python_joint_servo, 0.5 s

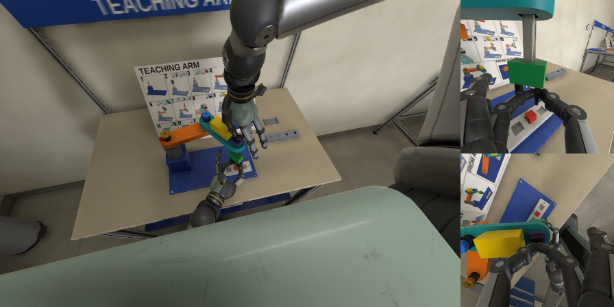R joints 128 29 -112 127 -67 25 -30, 405 -101 1093, 0 2 -100, -80 -60 -1, 0, tips 0 -7 143, 23 85 141, 0 4 145, -23 86 141. L joints -4 27 -69 118 29 -10 92, 386 -103 926, 74 -66 -11, -67 -74 -4, 2, tips 0 11 145, 23 -80 144, 0 -9 146, -23 -87 142. Torso joints 778. Base. Camera 119 -15 1488, 49 -11 -86, -22 -98 0
right.servo_j([2.237, 0.499, -1.955, 2.216, -1.164, 0.433, -0.515])
right.gripper.move(0.000)
right.move_thumb(0.000, -0.007, 0.143)
right.move_index(0.023, 0.085, 0.141)
right.move_middle(0.000, 0.004, 0.145)
right.move_ring(-0.023, 0.086, 0.141)
left.servo_j([-0.069, 0.475, -1.198, 2.065, 0.504, -0.179, 1.610])
left.gripper.move(0.002)
left.move_thumb(0.000, 0.011, 0.145)
left.move_index(0.023, -0.080, 0.144)
left.move_middle(0.000, -0.009, 0.146)
left.move_ring(-0.023, -0.087, 0.142)
torso.move(0.778)
base.move(0.000, 0.000, 0.000)

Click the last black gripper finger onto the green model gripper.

right.servo_j([2.220, 0.490, -1.966, 2.213, -1.160, 0.413, -0.516])
right.move_thumb(0.000, 0.020, 0.126)
right.move_index(0.023, 0.079, 0.144)
right.move_middle(0.000, -0.036, 0.114)
right.move_ring(-0.023, 0.079, 0.144)
left.servo_j([-0.069, 0.476, -1.196, 2.078, 0.503, -0.185, 1.609])
left.gripper.move(0.000)
left.move_thumb(0.000, -0.018, 0.126)
left.move_index(0.023, -0.078, 0.145)
left.move_middle(0.000, 0.033, 0.115)
left.move_ring(-0.023, -0.084, 0.142)
